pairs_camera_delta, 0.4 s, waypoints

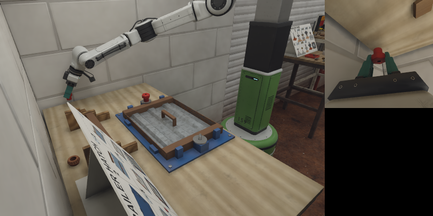R -498 -73 1073, -46 83 32, 22 45 -86, 35. Base. Camera 493, -4 -88 -48

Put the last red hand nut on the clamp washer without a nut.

position x=+48 y=-32 z=-54 rotation rx=+0.0 ry=-1.6 rz=-0.8 grip=-35 | base forward=+0 left=+0 turn_left=+0.0
